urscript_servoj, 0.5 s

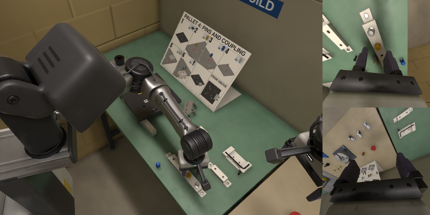R joints 107 12 -93 62 -75 98 -130, 624 -55 345, 0 0 -100, 0 100 0, 94. L joints 76 38 -91 112 76 -85 155, 456 138 65, 0 0 -100, -99 17 0, 42. Torso joints 376. Base. Camera 258 -192 847, 17 62 -77, 96 -27 0
servoj([1.8749, 0.2139, -1.6293, 1.0839, -1.3099, 1.7154, -2.2603]) # right
rq_move(0) # right
servoj([1.3206, 0.6687, -1.5964, 1.9620, 1.3208, -1.4841, 2.7082]) # left
rq_move(141) # left
set_torso([0.376])
set_base([0.000, 0.000, 0.0000])

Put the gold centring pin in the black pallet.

servoj([1.8750, 0.2150, -1.6293, 1.0853, -1.3098, 1.7156, -2.2598]) # right
servoj([1.3048, 0.6611, -1.6030, 1.9581, 1.3030, -1.4742, 2.7126]) # left
rq_move(171) # left
set_base([0.000, 0.000, 0.0003])
